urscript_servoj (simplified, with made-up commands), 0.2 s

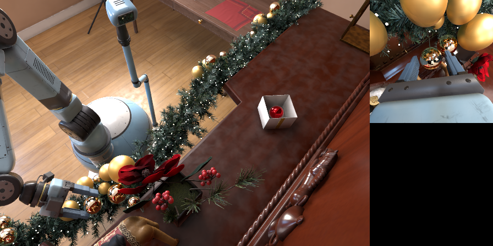R joints -62 -12 -56 129 55 60 -70, 558 175 52, 7 82 -56, -74 42 53, 66. Camera 729 466 808, -52 1 -86, 2 100 0
servoj([-1.0790, -0.2016, -0.9804, 2.2468, 0.9582, 1.0449, -1.2235])
rq_move(77)

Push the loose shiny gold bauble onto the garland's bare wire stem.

servoj([-1.0288, -0.2556, -0.9730, 2.2063, 0.8709, 1.1004, -1.1576])
